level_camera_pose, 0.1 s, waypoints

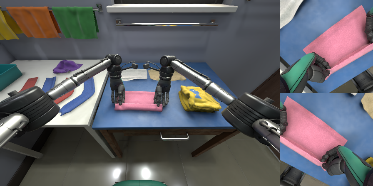R 99 425 321, -11 52 -85, 2 85 52, 0, tips 17 43 123, 29 53 125, 5 55 125, -12 49 122, -27 51 109. L -103 424 329, 3 52 -85, -2 -85 -52, 0, tips 15 -45 122, 23 -57 126, 4 -56 125, -12 -50 122, -27 -52 109. Base. Head 0 33. Camera 1205, 0 72 69, 100 0 0
R525606330489552415502585552000t500500500i500500500m500500500r500500500l500500500 L474606332503552415498415448000t500500500i500500500m500500500r500500500l500500500 B500500500 E500500

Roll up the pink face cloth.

R525607331489553416502585553000t503531482i491484492m500490495r500501500l500501500 L474607333503553415498415447000t505471483i496522490m500510495r500499500 E499500
